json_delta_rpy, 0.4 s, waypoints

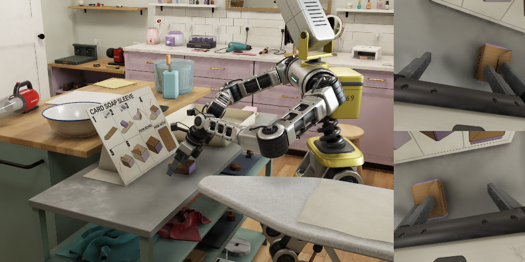R 504 0 53, 46 -22 -86, -40 -92 2, 110. L 554 145 51, 47 -19 -86, -40 -92 -2, 110. Base. Camera 537 1694 702, -3 -95 -32, -100 3 0

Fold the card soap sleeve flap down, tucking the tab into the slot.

{"right": {"position": {"x": 0.1, "y": 0.5, "z": -1.6}, "rotation": {"roll": -0.2, "pitch": 0.3, "yaw": 0.1}}, "left": {"position": {"x": -2.5, "y": 10.6, "z": 26.6}, "rotation": {"roll": -0.3, "pitch": -1.9, "yaw": 0.0}}, "base": {"forward": -0.1, "left": 0.0, "turn_left": 0.0}}
